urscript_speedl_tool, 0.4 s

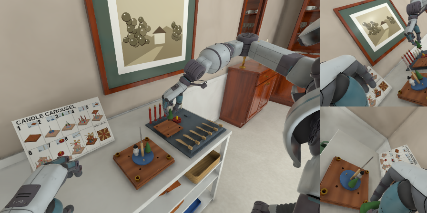R 48 421 722, -8 99 11, -93 -4 -36, 5, tips 21 41 153, 24 77 154, 9 56 79. L -234 368 243, -7 86 51, 9 51 -85, 62, tips 22 -17 153, 30 -99 154, 6 -99 154. Camera 664, -1 47 88, 100 2 0

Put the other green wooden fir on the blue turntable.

speedl(in_tool([0.086, 0.203, -0.091, 0.00, 0.00, 0.00]), a=5) # right
rq_move(255) # right
set_thumb([0.000, 0.000, 0.000]) # right
set_index([0.000, 0.000, 0.000]) # right
set_middle([0.000, 0.000, 0.000]) # right
speedl(in_tool([0.000, 0.000, 0.000, 0.00, 0.00, 0.00]), a=5) # left
rq_move(123) # left
set_thumb([0.000, 0.000, 0.000]) # left
set_index([0.000, 0.000, 0.000]) # left
set_middle([0.000, 0.000, 0.000]) # left
